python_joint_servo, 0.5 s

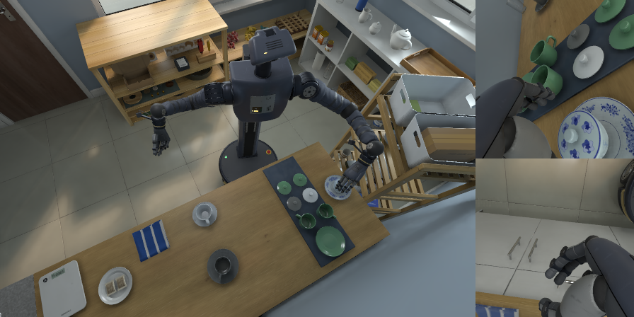R joints -37 22 79 132 -114 97 -14, 230 -571 152, 91 -26 -33, -32 8 -94, 24, tips 15 27 124, 23 67 125, 6 66 125, -10 40 66, -22 39 60. L joints 12 58 2 100 86 -75 -54, 504 388 108, 22 3 -98, -50 86 -8, 96, tips 15 11 123, 22 -105 124, 4 -105 126, -12 -106 122, -28 -103 103. Torso joints 718. Base. Camera 849 -231 1201, -45 7 -89, 13 99 1
right.servo_j([-0.648, 0.381, 1.387, 2.311, -1.986, 1.684, -0.240])
right.gripper.move(0.024)
right.move_thumb(0.015, 0.027, 0.124)
right.move_index(0.023, 0.067, 0.125)
right.move_middle(0.006, 0.066, 0.125)
right.move_ring(-0.010, 0.040, 0.066)
right.move_little(-0.022, 0.039, 0.060)
left.servo_j([0.214, 1.007, 0.035, 1.753, 1.500, -1.300, -0.946])
left.gripper.move(0.096)
left.move_thumb(0.015, 0.011, 0.123)
left.move_index(0.022, -0.105, 0.124)
left.move_middle(0.004, -0.105, 0.126)
left.move_ring(-0.012, -0.106, 0.122)
left.move_little(-0.028, -0.103, 0.103)
torso.move(0.718)
base.move(0.000, 0.000, 0.000)

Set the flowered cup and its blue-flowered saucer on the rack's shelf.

right.servo_j([-0.648, 0.382, 1.386, 2.311, -1.987, 1.684, -0.239])
right.move_thumb(0.015, 0.028, 0.124)
right.move_middle(0.006, 0.067, 0.125)
right.move_ring(-0.010, 0.040, 0.065)
right.move_little(-0.021, 0.039, 0.060)
left.servo_j([-0.060, 0.931, 0.147, 1.890, 1.309, -1.040, -1.053])
left.move_index(0.021, -0.105, 0.124)
left.move_little(-0.029, -0.104, 0.103)
